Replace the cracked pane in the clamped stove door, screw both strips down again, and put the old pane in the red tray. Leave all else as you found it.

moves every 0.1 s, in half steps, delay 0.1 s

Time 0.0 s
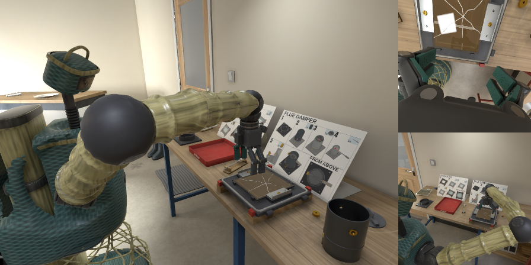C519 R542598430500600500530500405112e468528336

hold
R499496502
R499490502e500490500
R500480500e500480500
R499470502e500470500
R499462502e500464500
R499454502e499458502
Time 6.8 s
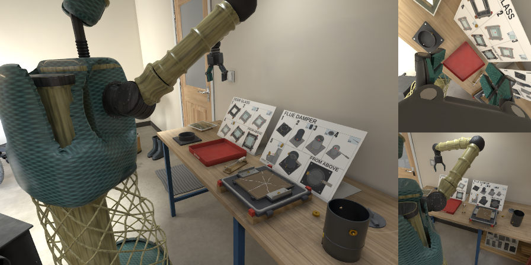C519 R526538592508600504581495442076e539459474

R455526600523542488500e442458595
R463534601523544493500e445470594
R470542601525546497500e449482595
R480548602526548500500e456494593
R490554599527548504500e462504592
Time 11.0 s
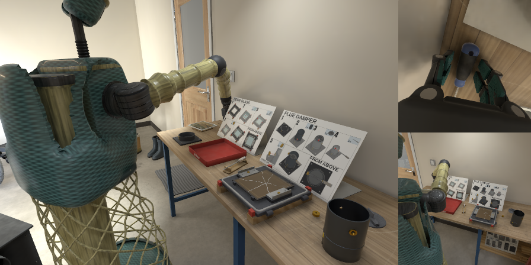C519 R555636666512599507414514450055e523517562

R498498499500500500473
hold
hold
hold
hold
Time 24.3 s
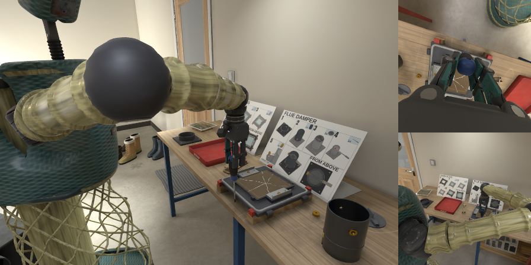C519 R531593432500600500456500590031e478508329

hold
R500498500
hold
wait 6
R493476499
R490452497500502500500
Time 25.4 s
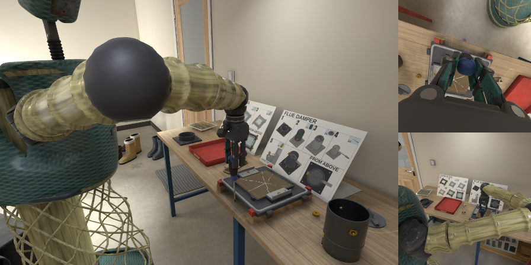C519 R531593432500600500456500590031e478508329

R494428501500512500500e487474494
R503422505500526500500e492472504
R510450513499552502500e500470516
R512482517499574502500e508476522
R511498519500582500500e509482520
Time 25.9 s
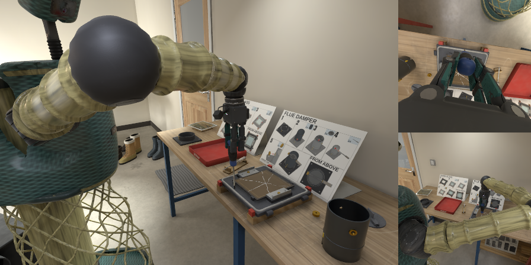C519 R531578433500600500477500597031e475501329

R509498518498584499500e509482520
R507500516498584499500
R509500518500584500500
R511498519500584500500e508480522
R509498518500584500500e508482522
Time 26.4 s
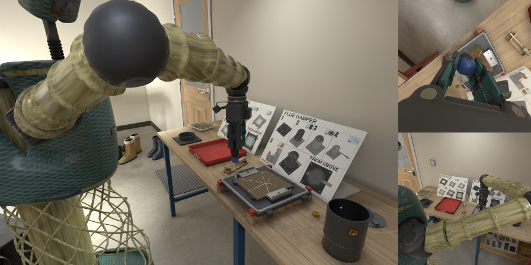C519 R534578438500600500552500585031e478495335

R509500518500584500500e507480523
R509500518500584500500e506478525
R509498518500584500500e506476525
R509498518498586499500e506476525
R509498518498586499500e504476527
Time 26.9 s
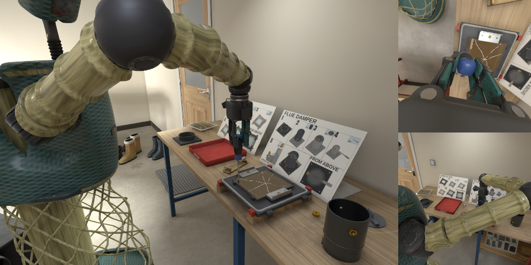C519 R536578442500600500597500523031e480490341

R509500518500584500500e503474528
R510498516500584500500e503474528
R509498518500584500500e505474529
R509500518500584500500e503474531
R511498519500584500500e502472532
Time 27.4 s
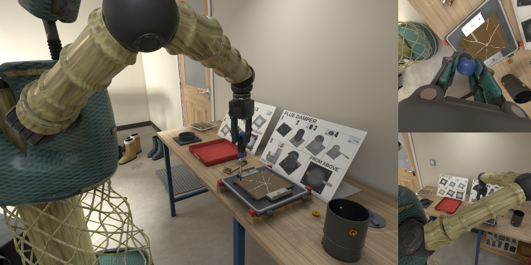C519 R539578447500600500584500446031e481483349

R510498516498584499500e499470533
R509500518498584499500e500470536
R509500518500584500500e500470536
R509498518500584500500e498468537
R509498518500586500500e497468539
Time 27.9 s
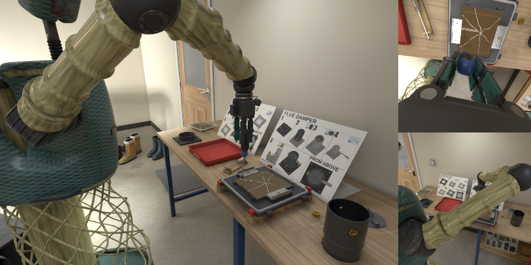C519 R542578451500600500520500402031e482475359

R509498518500586497500e496468540
R509498518498584499500e496468543
R510498516500584500500e495468545
R510500516500584500500e494468546
R509500518500584500500e494468549
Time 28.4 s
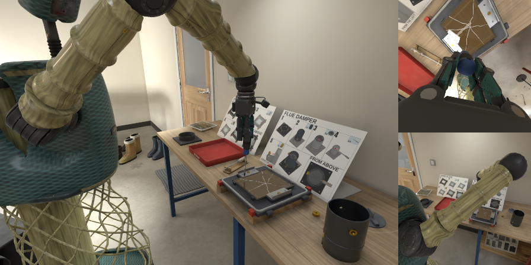C519 R545578456500600500444500417031e481467370

R509498518498584499500e491466552
R509498518498584499500e490468554
R509500518501584498500e489468555
R510498516501584498500e488470557
R510498516498580499500e489472558
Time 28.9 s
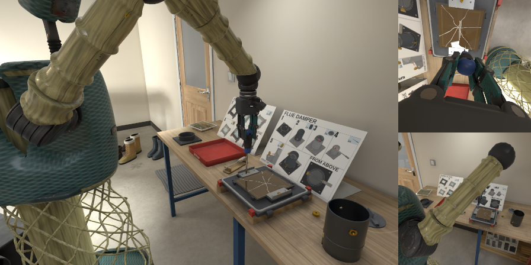C519 R547578461500600500402500482031e479458384

R509498515498574499500e488474560
R506500512500558500500e484472562
R504500508500540500500e481474559
R502496504500522500500e486482537
hold
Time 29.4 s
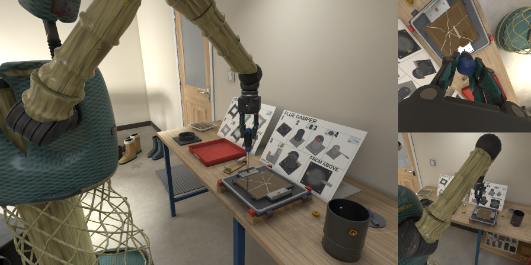C519 R550578464500600500409500541031e475451400

hold
hold
hold
Re511514473
R499500502e523530446
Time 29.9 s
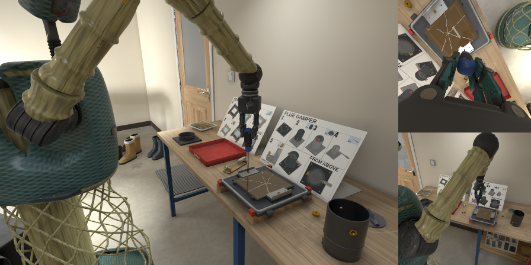C519 R549578464500600500410500544031e475450402

Re527540434
Re527544434
Re527548437
Re528550440
Re522544451
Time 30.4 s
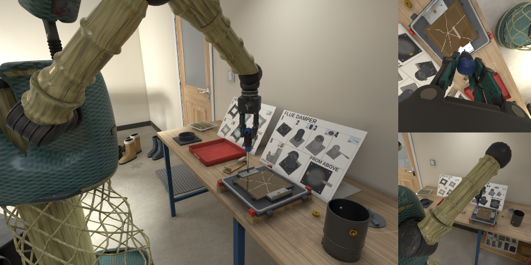C519 R549578464500600500410500544031e481460386

R500500500
Re505510491
hold
hold
hold
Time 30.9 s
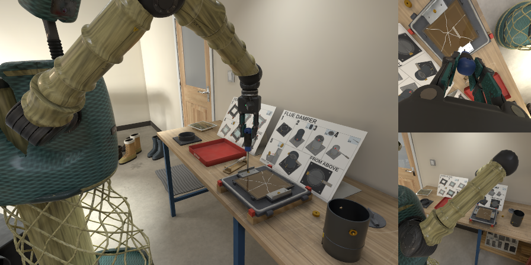C519 R550578464500600500410500544031e484467380

R504512508e500494523
R506524515e502488542
R506524515e502488542
R504518508e499490530
R502524501e500494523
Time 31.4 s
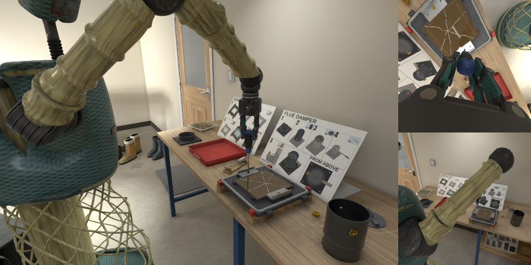C519 R551581466499600500410500544031e484464386

R503528500e500496516
R503530500
hold
hold
hold
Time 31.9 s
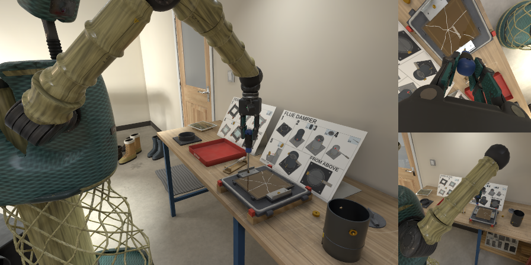C519 R551581467500600499410500544031e483462390

R500510497e492490509
R498492496500496500500e479472519
R496478492500488500500e475466516
R492466488500482500500e473464509
R493476489500486500500
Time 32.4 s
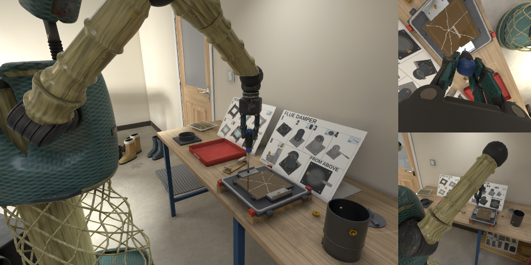C519 R551579466500600500409500540031e480458393

R498492496
hold
hold
hold
Re509516476
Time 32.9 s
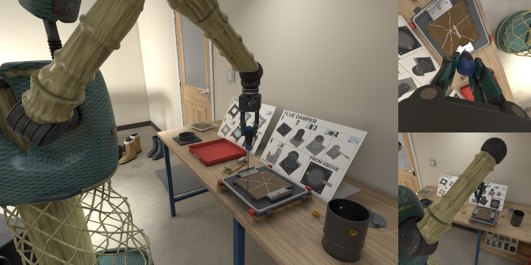C519 R550576465500600500406500535031e478455393

Re520534452
Re526546442
R500500500e526552442
Re527556444
Re524556448
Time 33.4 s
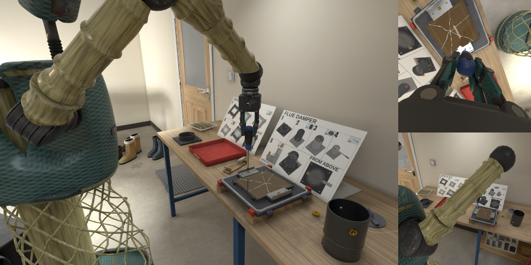C519 R550576464500600500406500535031e483464382

Re524560450
R499502502e525564453
R499500502e520556462
Re511530480
hold
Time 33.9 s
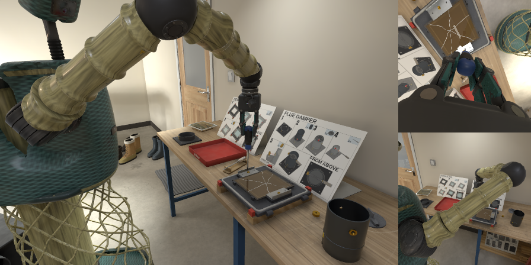C519 R550576464500600500406500535031e489479369

hold
hold
hold
R505510509
R511520519
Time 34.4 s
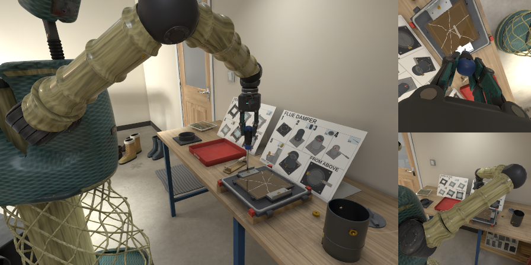C519 R550576464500600500406500535031e489481369

R511522519
R506518512
R502514504
R499516502
R500518500
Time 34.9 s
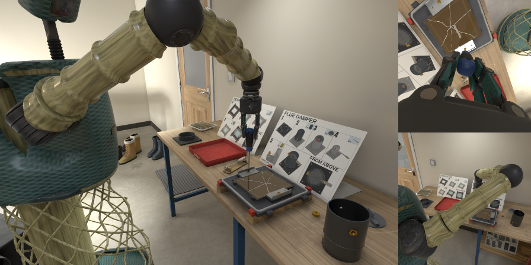C519 R552580468500600499406500535031e492482373

hold
hold
R500504500
R500492500503498500500
R498480493501490498500e494500482
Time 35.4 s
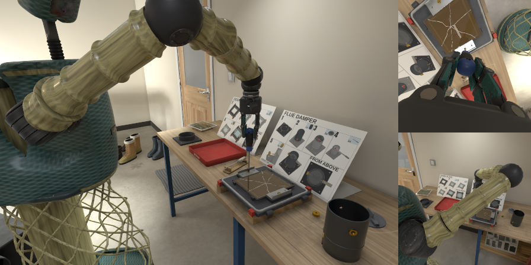C519 R552580468500600500406500535031e491482373

R494472485500484500500
R491478482500482500500
R494488485500482500500
hold
R498498499
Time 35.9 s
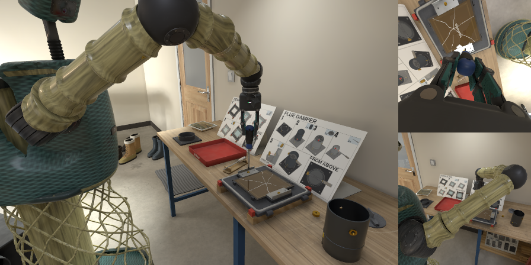C519 R551575464500600500402500521031e489481368

R499498502
hold
R500498500500498500500
Re508526486
R499500502e517552475
Re520562472
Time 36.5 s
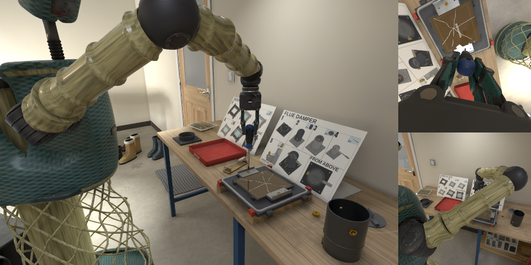C519 R550575464500600500402500520031e490483367

Re518562474
Re518564478
Re516566480
R499500502e515564484
Re514562486
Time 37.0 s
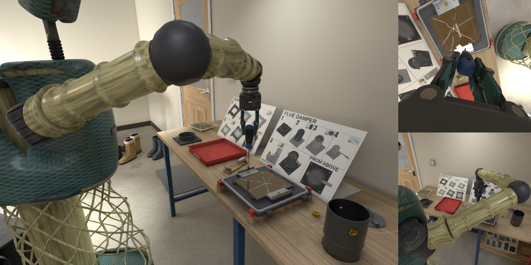C519 R550575464500600500402500520031e494500360

Re513564487
Re513564493
R500500503e512566494
Re511566496
R499500502e510566498
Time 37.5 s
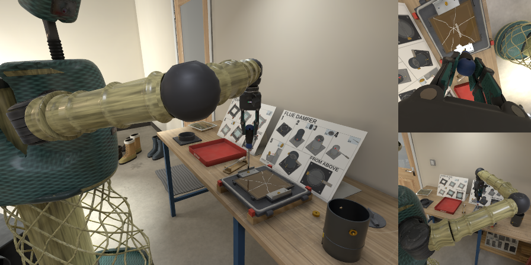C519 R551575464500600500402500521031e498517357

Re508566499
R499500502e509568505
Re506564505
Re508564509
hold
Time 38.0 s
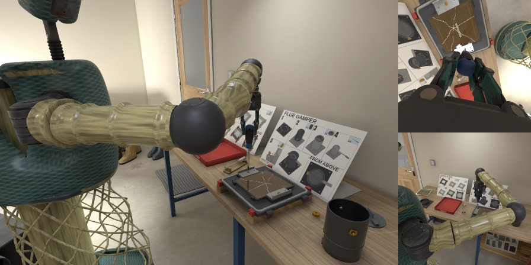C519 R551575464500600500402500521031e500535357

hold
hold
hold
hold
R503510512
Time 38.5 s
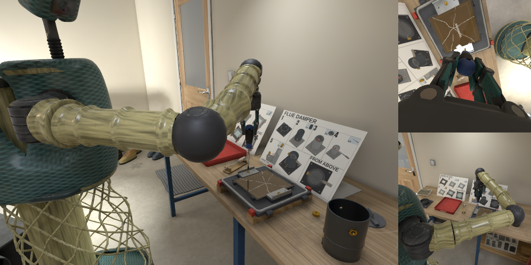C519 R551575464500600500402500521031e501540358

R505520522
R505524519e506498512
R504520511
R500514503
R500512500
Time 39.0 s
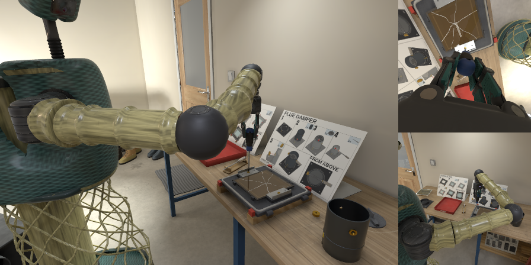C519 R552580468500600500402500521031e502540361

hold
hold
R499506502500456500500e500508500
R497506500501412498500
R496506502501396498500e501504496
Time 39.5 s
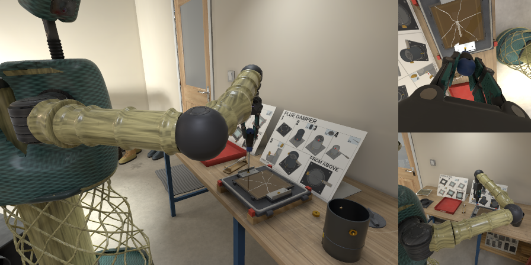C519 R551581468500600500400500499031e502541361

R497506500500396500500e500506497
R499506502500396500500e500504497
R498504499500396500500e499502494
R498504499501394498500e498502496
R498506499501394498500e498506496
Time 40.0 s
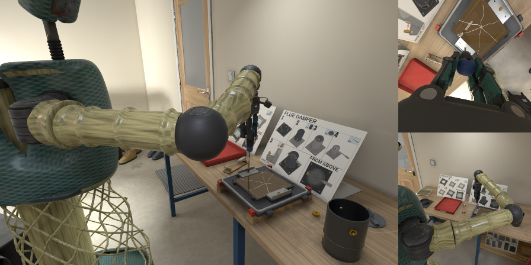C519 R551581468500600500445500417031e502540361

R500506500501396498500e499502494
R500506500501396498500e499502494
R500506497501394498500e499504494
R500506497503394500500e498504493
R500506497502396501500e498504496
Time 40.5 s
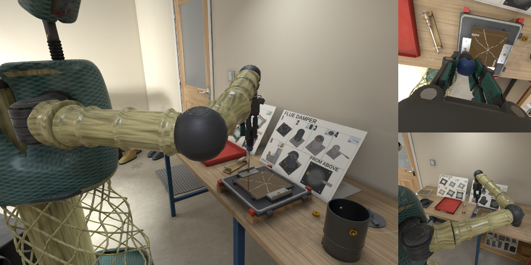C519 R550581467500600500539500408031e501540360

R501506498500398500500e501504496
R501506498500400500500e498506496
R501506498500400500500e498508496
R501506498500400500500
R503506500500400500500e500502497
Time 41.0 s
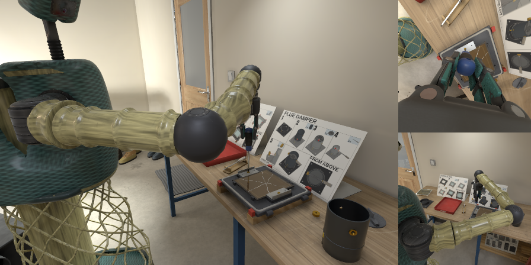C519 R551581467500600500597500478031e501541359

R503506500500400500500e497508497
R503506500501400498500e500508500
R503506500501400498500e500506500
R504506501501400498500
R504506501501400498500e503500500
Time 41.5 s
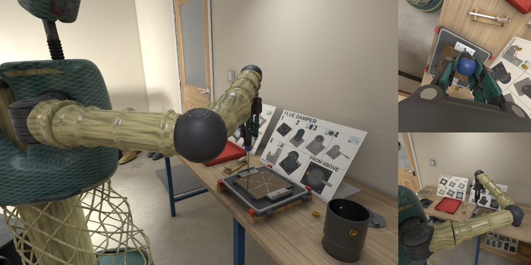C519 R551581466500600500576500565031e501541360

R503506503501398498500e500506500
R503506503501396498500e500506500
R503506503501396498500e500502500
R502506504501396498500e498504496
R502506504501396498500e500504500
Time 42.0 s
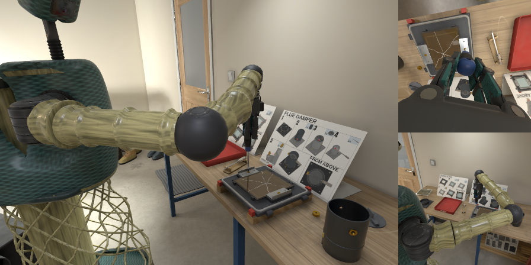C519 R552581467499600499491501600031e502541360

R502506504503396500500e500506500
R500506503503404500500
R500506503501442498500e501502496
R499506502501480498500
hold
